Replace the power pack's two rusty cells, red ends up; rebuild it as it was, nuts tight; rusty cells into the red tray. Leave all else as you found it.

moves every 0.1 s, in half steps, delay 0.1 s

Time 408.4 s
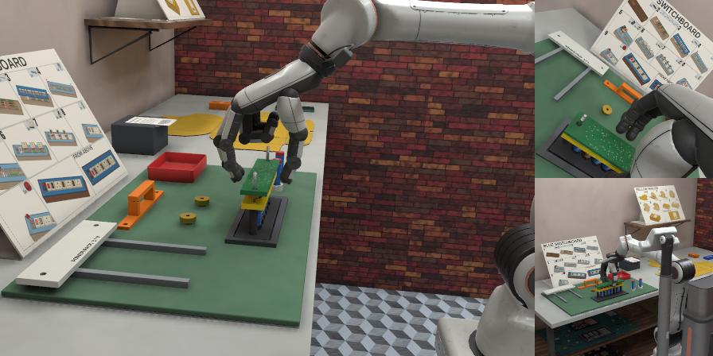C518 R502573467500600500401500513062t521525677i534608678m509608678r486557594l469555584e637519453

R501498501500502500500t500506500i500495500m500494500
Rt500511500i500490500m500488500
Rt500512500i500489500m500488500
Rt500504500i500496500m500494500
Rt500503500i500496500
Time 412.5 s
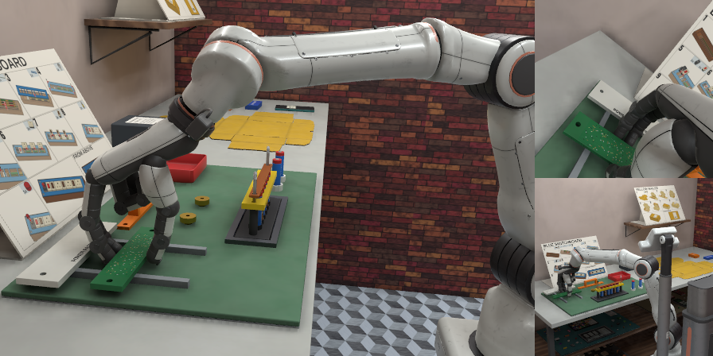C518 R457589421501600500401501513040t521534677i533596678m509596678r487560580l469559572e590524447

Rt500498500i500503500m500503500
Rt500497500i500503500m500503500
Rt500498500m500504500r500499503l500499502
Rt500499500i500501500r500497504
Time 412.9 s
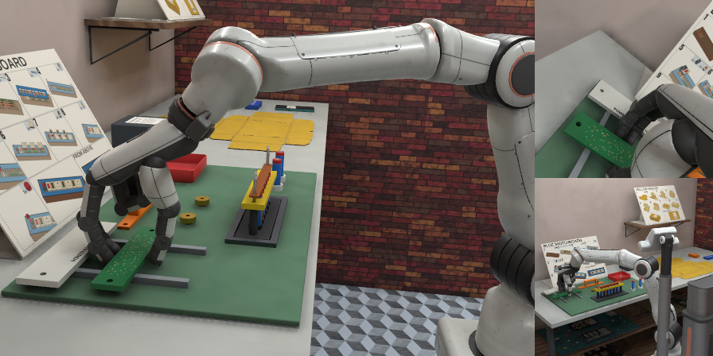C518 R457590421501600500401501513046t521532677i534600678m509599678r486559580l469559572e590524447

Rm500503500l500499502
R501494501r500499503l500499502
R501482501m500502499
R503466503m500500499r500501504l500500504
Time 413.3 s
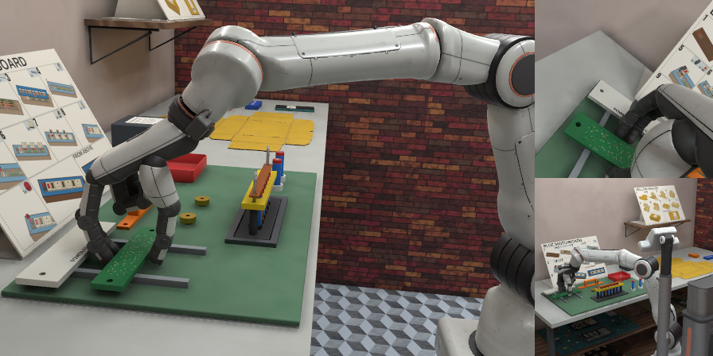C518 R456588421501600500401501513048t521532677i534600678m509602678r486557585l469558575e590524447

R504448504i500501500r500501505l500500504
R508436509m500499500r500500506l500501504
R518430518r500500503l501500502
R530432530r500500503l501500502
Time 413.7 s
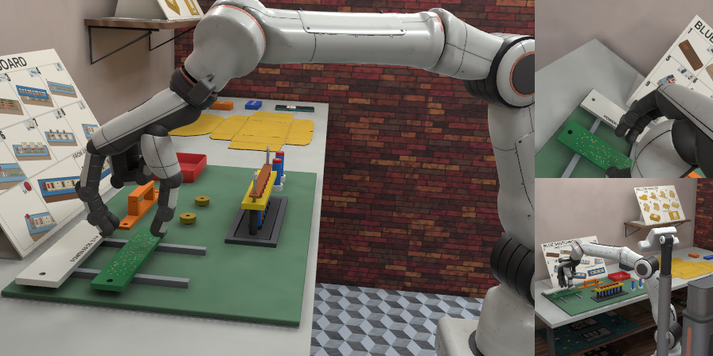C518 R459574424501600500401501513048t521532677i534601678m509601677r486557591l469558580e591523448

R544438544r500500503l500500502
R554452554l500499502
R565466565
R572478572l501499501
